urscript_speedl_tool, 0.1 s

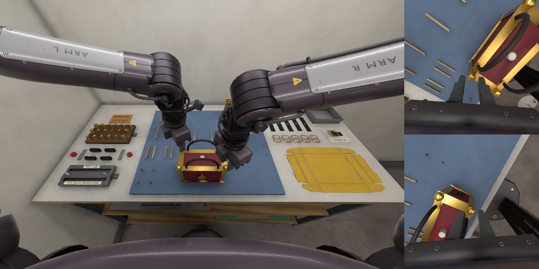R 83 422 227, 0 100 0, 50 0 -87, 24. L -81 422 302, 0 100 0, 50 0 -86, 24. Base. Head 0 50. Camera 588, 0 77 64, 100 0 0

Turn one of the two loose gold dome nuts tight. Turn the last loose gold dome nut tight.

speedl(in_tool([0.003, -0.001, -0.031, 0.02, 0.01, -2.11]), a=5) # right
rq_move(199) # right
speedl(in_tool([-0.004, 0.001, -0.020, -0.01, 0.01, -2.17]), a=5) # left
rq_move(199) # left
set_base([0.000, 0.000, 0.00])
set_head([0.00, 0.00])
